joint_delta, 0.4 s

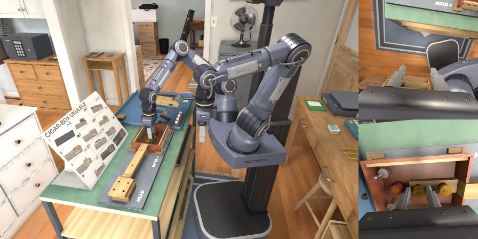R joints -12 53 18 84 -38 60 -113, 495 -5 909, 0 0 -100, 32 95 0, 34. L joints 35 -11 26 108 -16 79 -24, 301 330 1116, 0 0 -100, -30 -96 0, 58. Torso joints 521. Base. Camera 480 1031 1606, -11 -85 -51, -99 14 -2

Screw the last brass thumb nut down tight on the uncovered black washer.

R507502514500487504435481 B500500500
